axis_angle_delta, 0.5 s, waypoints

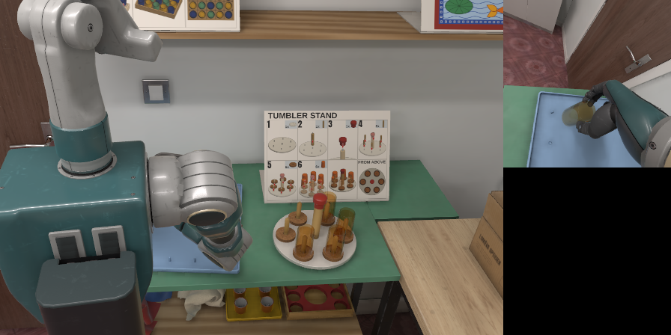R 506 81 1000, -1 -2 -100, 64 77 -2, 40, tips 15 19 124, 24 74 126, 7 73 125, -10 41 62, -21 39 56. Base. Camera -535 -111 1867, 81 -18 -56, -19 -98 4

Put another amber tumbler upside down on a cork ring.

position: 0.0 0.0 1.6; rotation: -0.36 0.77 -0.53 0.2; gripper: 2.5; thumb: 0.1 1.7 -0.3; index: -0.1 -1.0 -0.2; middle: 0.0 -0.8 -0.2; ring: 0.0 0.1 -0.5; little: 0.0 0.1 -0.4
base: 0.0 0.0 0.0
